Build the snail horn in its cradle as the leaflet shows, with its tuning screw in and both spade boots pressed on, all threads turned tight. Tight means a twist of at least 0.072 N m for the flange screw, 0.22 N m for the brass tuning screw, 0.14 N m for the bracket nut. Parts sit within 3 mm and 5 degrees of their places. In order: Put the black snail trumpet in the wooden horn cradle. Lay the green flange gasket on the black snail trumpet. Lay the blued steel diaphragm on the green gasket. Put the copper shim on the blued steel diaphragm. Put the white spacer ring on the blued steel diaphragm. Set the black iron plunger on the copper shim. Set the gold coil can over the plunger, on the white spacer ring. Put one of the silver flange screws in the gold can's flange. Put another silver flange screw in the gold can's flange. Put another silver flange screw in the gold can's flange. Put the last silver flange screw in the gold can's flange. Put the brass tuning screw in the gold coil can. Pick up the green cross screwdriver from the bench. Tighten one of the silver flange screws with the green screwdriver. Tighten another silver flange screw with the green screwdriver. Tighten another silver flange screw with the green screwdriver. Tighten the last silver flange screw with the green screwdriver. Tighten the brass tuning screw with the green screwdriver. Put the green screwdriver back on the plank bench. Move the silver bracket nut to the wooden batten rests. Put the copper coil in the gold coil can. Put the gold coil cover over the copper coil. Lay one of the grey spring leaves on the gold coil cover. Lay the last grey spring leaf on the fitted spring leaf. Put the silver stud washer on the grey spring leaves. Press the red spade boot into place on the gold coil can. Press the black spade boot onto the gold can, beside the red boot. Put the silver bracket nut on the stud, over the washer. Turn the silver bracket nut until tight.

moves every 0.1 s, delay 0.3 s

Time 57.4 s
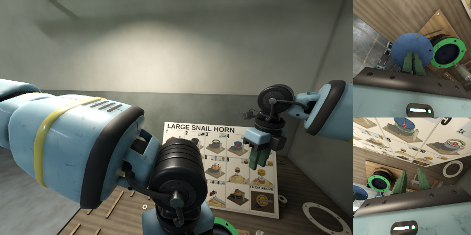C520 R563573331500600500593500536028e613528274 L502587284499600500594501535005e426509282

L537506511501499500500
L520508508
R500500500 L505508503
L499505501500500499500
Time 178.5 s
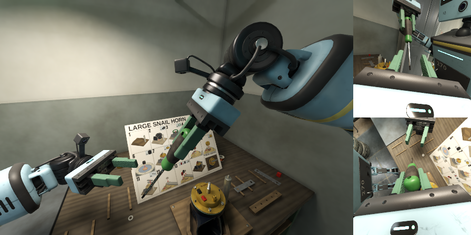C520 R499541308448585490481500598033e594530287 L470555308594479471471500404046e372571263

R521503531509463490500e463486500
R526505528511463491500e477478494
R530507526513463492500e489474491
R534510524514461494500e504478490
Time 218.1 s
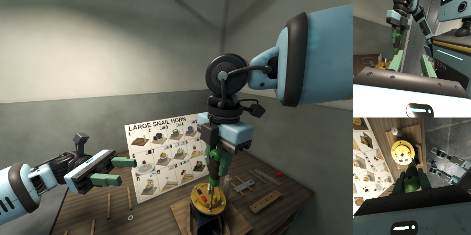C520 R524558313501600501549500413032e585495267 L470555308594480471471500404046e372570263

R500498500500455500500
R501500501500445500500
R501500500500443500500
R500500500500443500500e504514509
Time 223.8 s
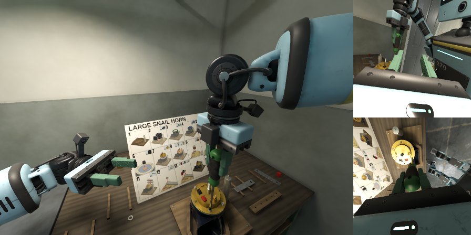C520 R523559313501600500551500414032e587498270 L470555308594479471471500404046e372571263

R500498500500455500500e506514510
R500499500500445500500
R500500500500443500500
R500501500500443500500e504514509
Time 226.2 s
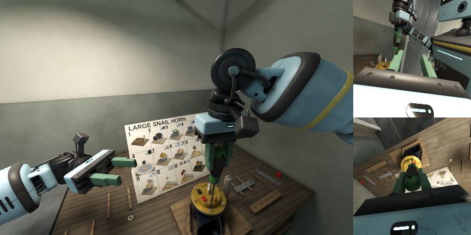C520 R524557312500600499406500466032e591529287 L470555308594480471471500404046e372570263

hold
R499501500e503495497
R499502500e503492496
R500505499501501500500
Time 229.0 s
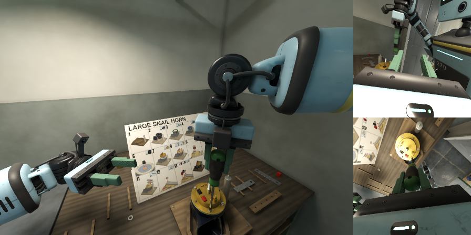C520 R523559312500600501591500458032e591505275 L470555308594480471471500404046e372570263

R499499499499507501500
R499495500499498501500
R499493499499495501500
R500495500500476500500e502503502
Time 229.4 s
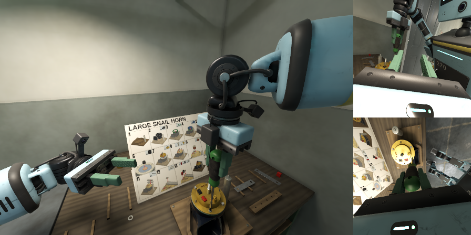C520 R523559312501600501550500414032e588499270 L470555308594479471471500404046e372571263

R501498500501455500500e505509507
R500500500500445500500
R500500500500443500500
R500500500500443500500e504514509
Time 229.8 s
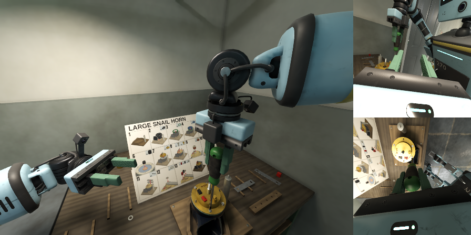C520 R523557312500600500571500430032e588500271 L470555308594479471471500404046e372570263

R500500500501443500500
R500500500501443500500
R500500500500443500500
R500500500500443500500e502513508
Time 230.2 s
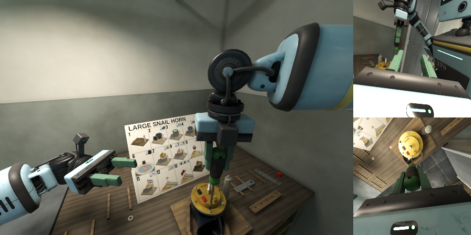C520 R523557312500600500600500507032e591506275 L470555308594480471471500404046e372570263

R500500500500443500500
R500500500500442500500
R500500500501443500500e501511506
R501500500501443500500
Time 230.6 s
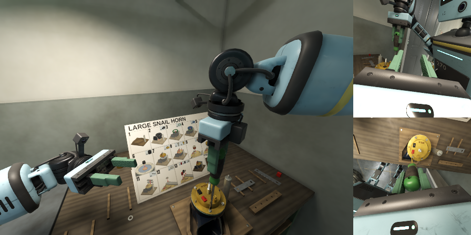C520 R523557312500600500560500580032e592512279 L470555308594480471471500404046e372570263

R500500500500442499500
R500500500500443499500e499511506
R500500500500443500500
R500500500500443500500
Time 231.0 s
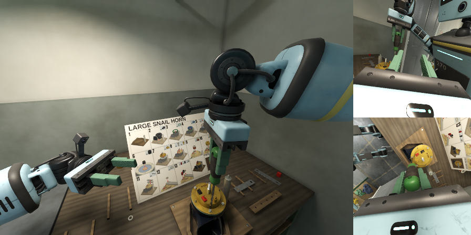C520 R524557312500600500479500598032e593518282 L470555308594480471471500404046e372570263

R500500500500443500500e499510505
R500500500500443500500
R500499500500443500500
R500500500500443499500e498509504
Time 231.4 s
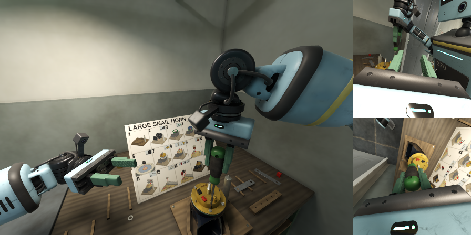C520 R523557312500600500412500548032e592523285 L470555308594480471471500404046e372570263

R500500500501447500500
R500500500500466500500
R500500500500488500500
hold
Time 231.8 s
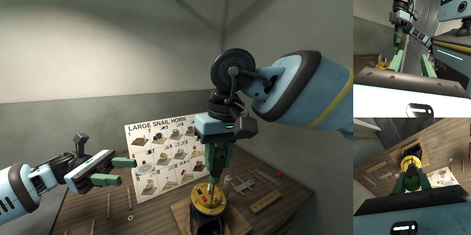C520 R523557312500600500406500466032e591527287 L470555308594480471471500404046e372570263

hold
Re501495498
R501502500
R501505499
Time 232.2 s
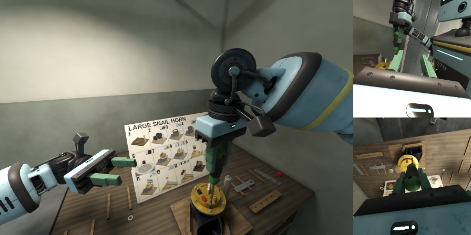C520 R523557312500600500415500448032e591529287 L470555308594479471471500404046e372570263

R500509500500502500500
R500506501500516500500e502497498
R500502500499533500500
R500502500499547500500
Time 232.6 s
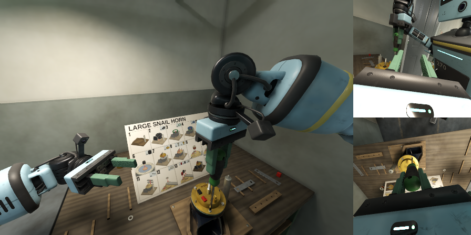C520 R524559312500600500414500448032e592529287 L470555308594480471471500404046e372571263

R500503500499556500500
R500503500499560500500e501489495
R500503500499561500500
R500503500499561500500
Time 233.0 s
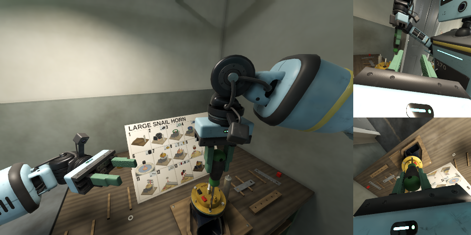C520 R524559312500600500400500499032e593526286 L470555308594479471471500404046e372571263

R500503499499560500500e501488494
R500503499499560500500
R500503499499561500500
R500503500499561500500e499487493
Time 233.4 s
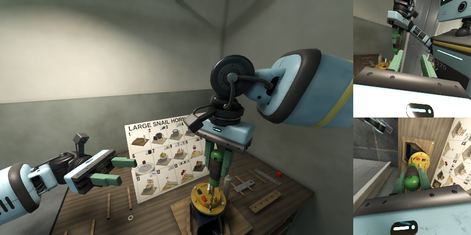C520 R524559312500600500437499577032e593522284 L470555308594479471471500404046e372571263

R500503500499560500500
R499503500499561500500
R499503500499561500500e497485492
R500503500499560500500
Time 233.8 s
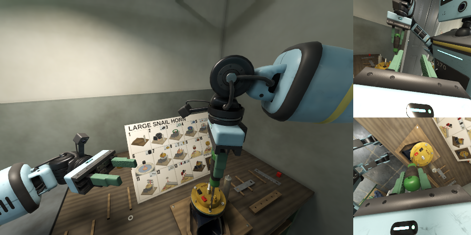C520 R524559312500600501521499598032e593516281 L470555308594479471471500404046e372570263

R500503499499561501500
R500503499499560501500e496486491
R499503500499561500500
R499503500499560500500
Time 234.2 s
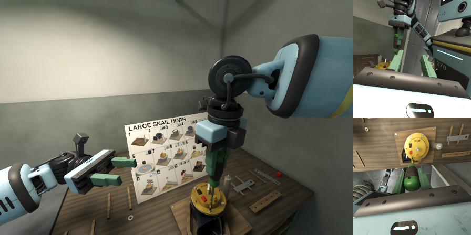C520 R524559313500600501589500545032e592510277 L470555308594479471471500404046e372571263

R499503500499560500500e493484490
R500503500499561501500
R500503500499556501500
R499500500499532500500
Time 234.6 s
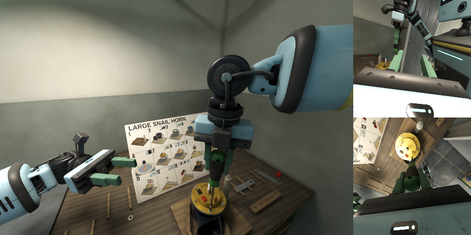C520 R524559312500600501591500458032e590503273 L470555308594479471471500404046e372570263

R499497500499507500500
R500495500500498500500e503505503
R500493499500495501500e505507505
R500496499500476500500
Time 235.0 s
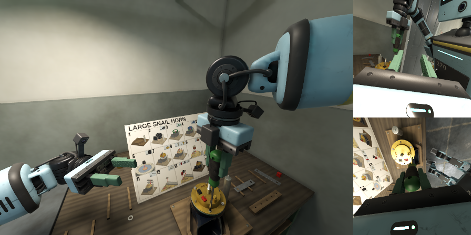C520 R523559312501600500551500414032e587498270 L470555308594479471471500404046e372571263

R500498500500455500500
R500500500500445500500
R500500500500443500500
R500500500501443500500e504513508
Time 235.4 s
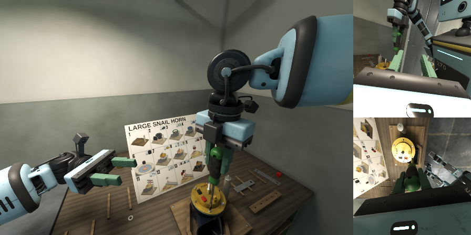C520 R523557312500600500571500430032e589501272 L470555308594480471471500404046e372570263

R500500500501443500500
R500500500500443500500
R500500500500443500500e502513508
R500500500500443500500
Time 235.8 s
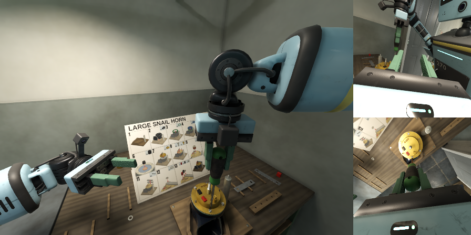C520 R523557312500600500600500507032e591507276 L470555308594480471471500404046e372570263

R500500500500443500500
R500500500500443500500e500512507
R500500500500443500500
R500500500501443500500
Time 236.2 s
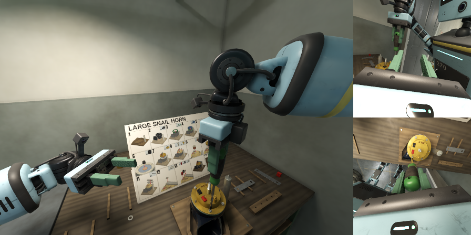C520 R523557312500600500560500580032e593513279 L470555308594480471471500404046e372570263

R500500500501442500500e500511506
R500500500500443499500
R500500499500443499500
R500500500500443500500e499510505
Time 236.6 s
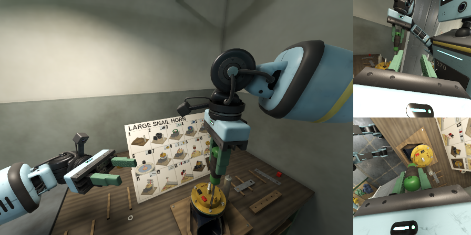C520 R523557312499600500479500598032e593519283 L470555308594480471471500404046e372570263

R500499500500443500500
R500500500500443500500
R500500500500443500500
R500500500500443500500e498509504
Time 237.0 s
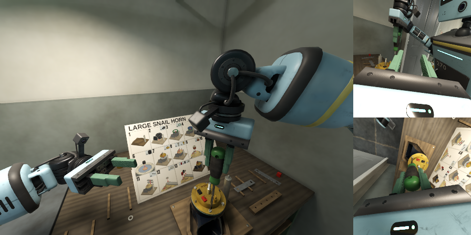C520 R524557312500600500412500548032e592524285 L470555308594480471471500404046e372571263

R500500500500447500500
R500500500501466500500
hold
R500499500500498500500
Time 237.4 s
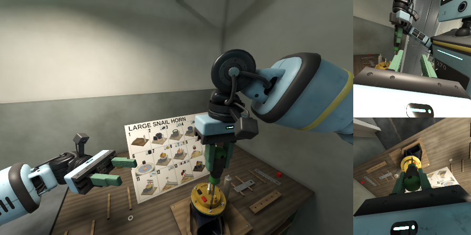C520 R524557312500600499406500466032e591529287 L470555308594479471471500404046e372570263

hold
hold
R500501500e501495498
R500502499e502494497
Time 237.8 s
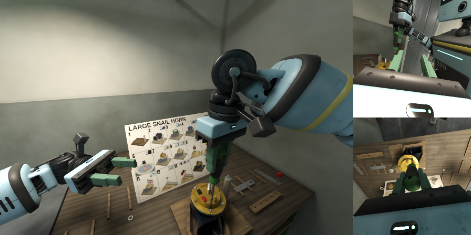C520 R524557312500600500415500448032e591530288 L470555308594480471471500404046e372571263

R500505499e503498498
R500509500500503500500
R500506501500516500500
R500503500499532500500
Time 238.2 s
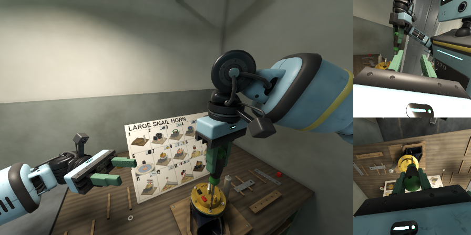C520 R523558312500600500415500448032e592528287 L470555308594479471471500404046e372570263

R500503500499547500500
R500503500499557500500e502489495
R500503500499560500500
R500503500499560500500
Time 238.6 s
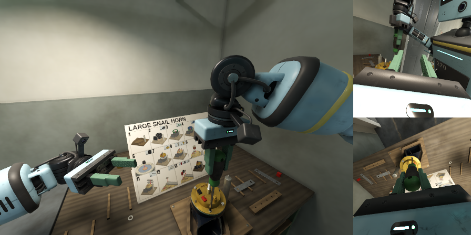C520 R523559312500600500402500478032e592528287 L470555308594480471471500404046e372570263

R500503500499561500500
R500503499499560500500e501488494
R500503499499561500500
R500503499499561500500
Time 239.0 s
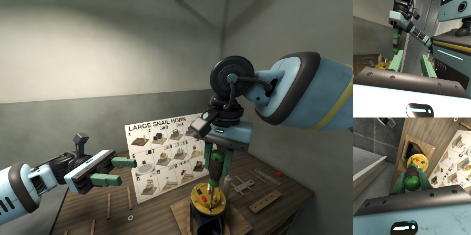C520 R523559312500600500428500570032e593523284 L470555308594479471471500404046e372571263

R500503500499561500500e499488494
R500503500499560500500
R500503500499560500500e499487493
R500503499499560500500
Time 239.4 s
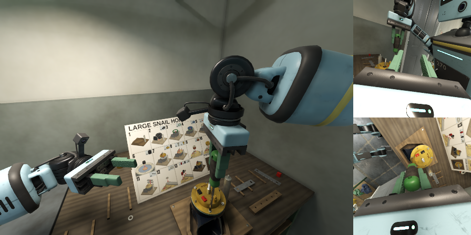C520 R523559312500600501499499600032e593519282 L470555308594479471471500404046e372571263

R500503499499560501500e498486492
R499503499499561500500
R499503500499560500500
R499503500499560501500e495485491
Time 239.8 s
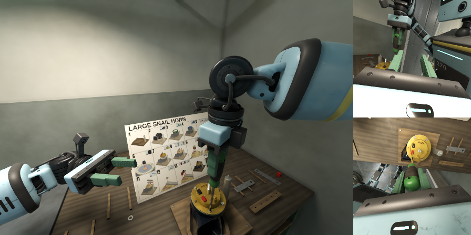C520 R524559312500600501577499563032e593513279 L470555308594480471471500404046e372570263

R500503500499560501500
R500503500499561501500
R499503500499561501500e493485490
R499503500499555500500
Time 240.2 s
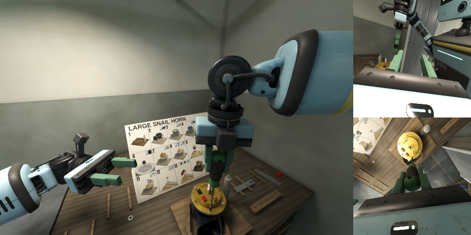C520 R524559312500600501598500479032e591506275 L470555308594479471471500404046e372570263

R499500500499532500500e493488492
R500498500499507500500
R500495500500498500500
R500493499500494500500
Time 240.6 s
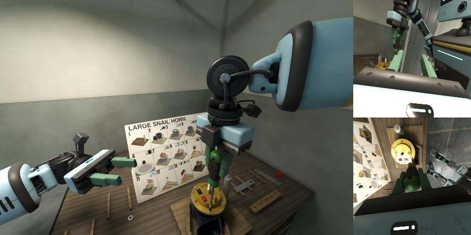C520 R523559312500600501552500415032e588500271 L470555308594479471471500404046e372570263

R500495499500476500500e502503502
R500498500500455500500e505510507
R500500501500445500500
R500500501500443500500
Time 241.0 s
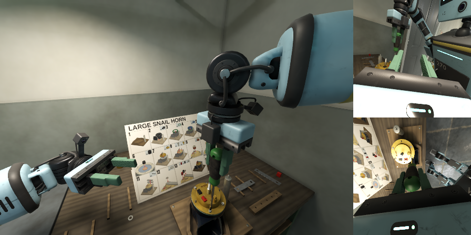C520 R523557312500600500558500419032e588498270 L470555308594480471471500404046e372570263

R500500500500443500500e506514510
R500500499500443500500
R500500499500443500500
R500501500500443500500e503514508
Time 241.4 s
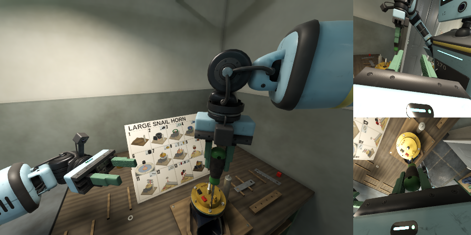C520 R523557312500600500599500486032e590504274 L470555308594480471471500404046e372570263

R500500500500443500500
R500500500500443500500
R500499500501443500500e502512507
R500500500500443500500
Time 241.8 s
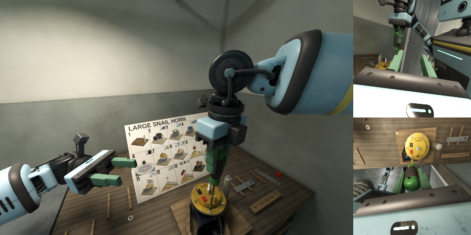C520 R523557312500600500576500566032e592510277 L470555308594480471471500404046e372570263

R500500500500443500500
R500501500500443500500e500511506
R500500500500443500500
R500499500500443500500
